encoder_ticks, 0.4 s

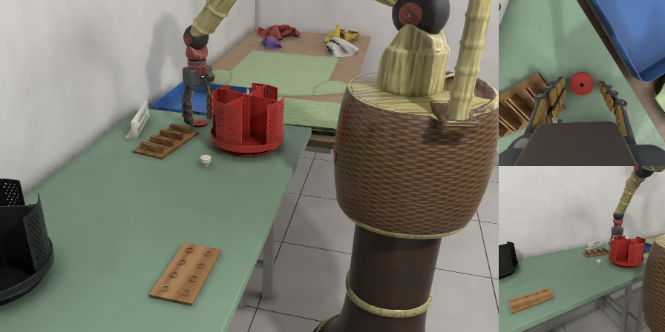R joints 36 59 21 57 0 42 13, 629 -425 30, 0 0 -100, -75 -66 0, 72. Torso joints 398. Base. Camera 376 1228 699, 4 -89 -46, -100 -5 1
2452,2720,2291,2701,2052,2524,2193,72,398,0,0,2048

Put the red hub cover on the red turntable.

2452,2730,2292,2695,2052,2517,2192,46,398,0,0,2048
